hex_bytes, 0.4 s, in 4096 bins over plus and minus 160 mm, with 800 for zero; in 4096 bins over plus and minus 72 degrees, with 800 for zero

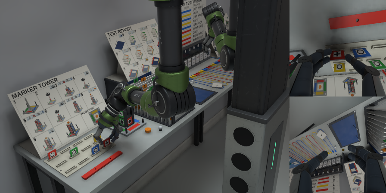R 328 452 1497, -16 95 27, -86 0 -50, 50, tips 0 -34 145, 12 33 146, -12 33 146. L -206 680 1034, -20 96 19, -79 -4 -61, 35, tips 0 27 145, 12 -23 146, -12 -26 147. Base. Camera 715, -3 43 90, 100 6 0

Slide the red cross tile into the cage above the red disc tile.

8008008008008008009BC8008008008008008008008008007A58026CF800800800E108007DC7F68008237FC80083F7FB800800800
